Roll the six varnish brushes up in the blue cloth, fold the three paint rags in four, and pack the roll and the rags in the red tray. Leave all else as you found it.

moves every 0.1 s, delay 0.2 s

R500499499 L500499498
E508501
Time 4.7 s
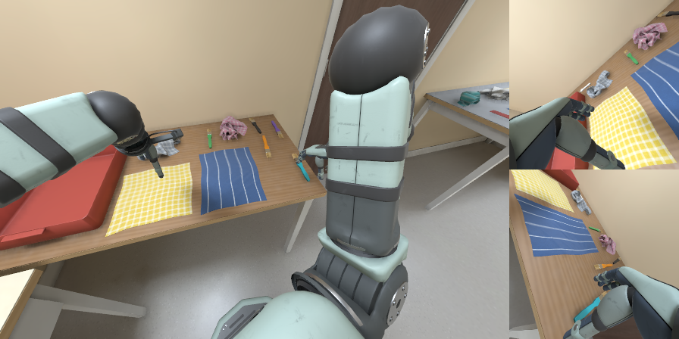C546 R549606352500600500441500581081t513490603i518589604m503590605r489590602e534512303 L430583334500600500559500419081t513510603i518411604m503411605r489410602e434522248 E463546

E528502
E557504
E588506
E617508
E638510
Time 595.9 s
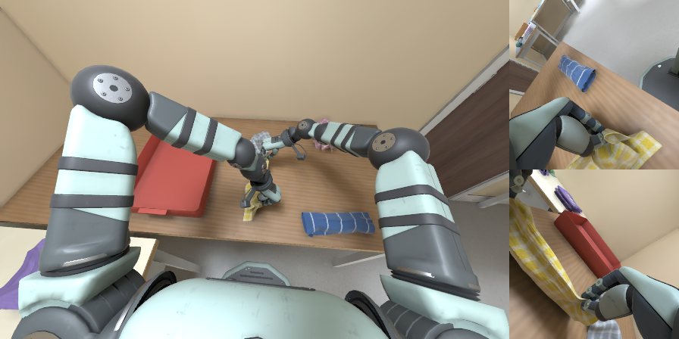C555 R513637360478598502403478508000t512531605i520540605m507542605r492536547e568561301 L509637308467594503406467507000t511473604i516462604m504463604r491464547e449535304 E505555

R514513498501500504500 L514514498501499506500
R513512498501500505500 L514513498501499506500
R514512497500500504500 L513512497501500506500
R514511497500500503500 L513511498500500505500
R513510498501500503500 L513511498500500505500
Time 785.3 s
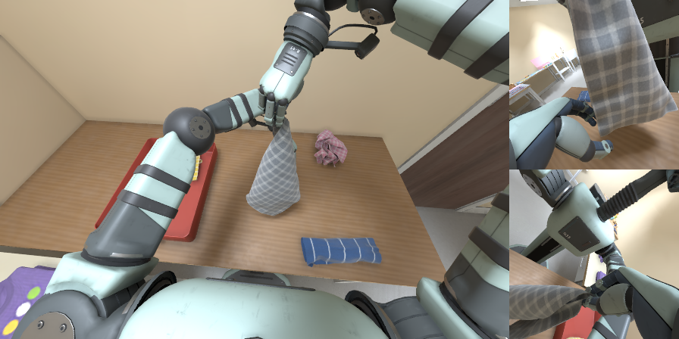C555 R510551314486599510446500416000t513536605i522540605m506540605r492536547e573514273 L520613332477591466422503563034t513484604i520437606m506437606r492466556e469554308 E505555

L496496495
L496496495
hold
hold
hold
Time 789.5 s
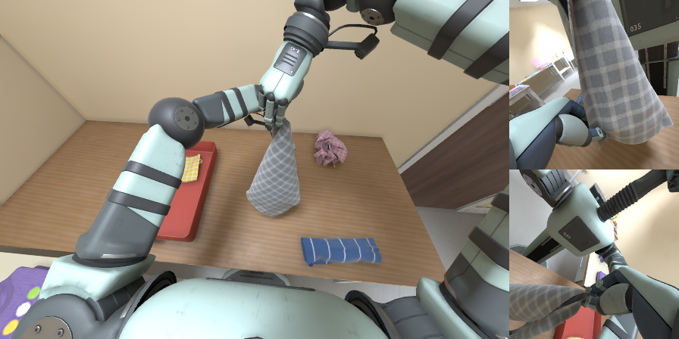C555 R510551314486598510446500416000t513536605i522540605m506540605r492536547e573514273 L518610330477591466422503563000t511465605i522460605m504460606r492464547e465549307 E505555

hold
hold
R500501496500504500500 L499497502502498499500
R501503494499507499500 L500495506503495499500
R503503493499508499500 L500494508504494498500
R503504492499509499500 L500494509505493498500
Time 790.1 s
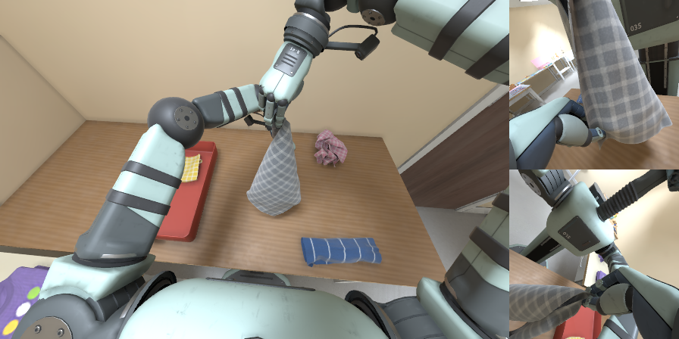C555 R510552313486599510444500417000t513536605i522540605m506540605r492536547e574514272 L518610331478592467422503562000t511465605i522460605m504460606r492464547e465549307 E505555

R503505492499510499500 L500493510505492499500
R503506492498511499500 L501493510506492498500
R503507492498511500500 L501492510506492498500
R503507492498511500500 L501491510506492498500
R504508492498512499500 L502490510506492498500
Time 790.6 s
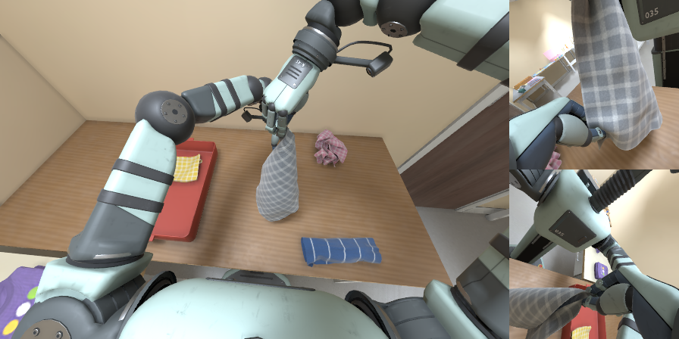C555 R512555310489599509430499429000t513536605i523540605m506540605r492536547e579513268 L519606337485595473414500551000t512465605i522460605m504460606r492464547e461546307 E505555

R504509492498512499500e513503494 L502490510506491498500
R504509491499512499500e513504494 L502490509506491498500
R504509491499512499500 L502489509507491498500
R504510492498512499500 L502488509507491498500
R505511492498513499500 L502487509506491498500
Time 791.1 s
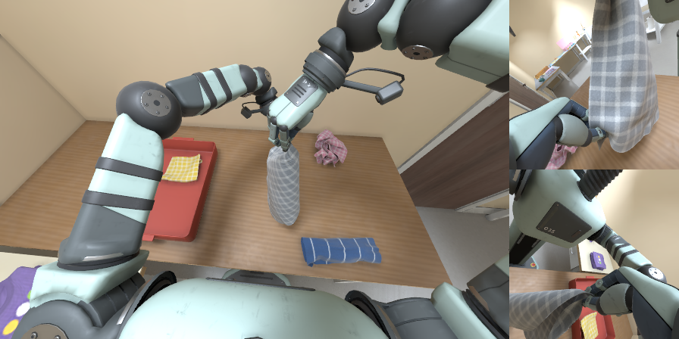C555 R515560306492599508416498447000t514536605i523540605m506539605r492536547e587514263 L521602343492598482407499536000t512465605i522460605m504461605r492464547e457541306 E505555

R505511492498513499500 L503488508505493498500
R505511492498513499500 L503488508504494498500
R505512492498512499500 L504487508503496499500
R504513492498512499500 L504486508503496499500
R504513493498512499500 L505487507503496499500
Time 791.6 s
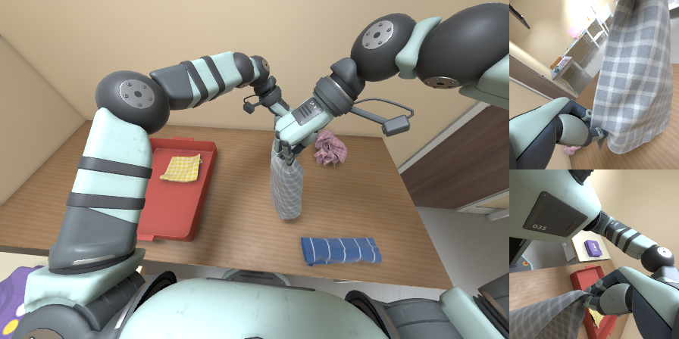C555 R518566302496600506405498469000t514536605i523540605m506539605r492536547e594516258 L523595349497600491402499522000t512465605i522460605m504461605r492464547e455537305 E505555

R505513493498511499500 L505487506502497499500
R504513493499511499500 L505486505502497499500
R504513494499511499500 L504486505502497499500
R504513494498510499500 L504487505502497499500
R504513493498509500500 L504487505502497500500
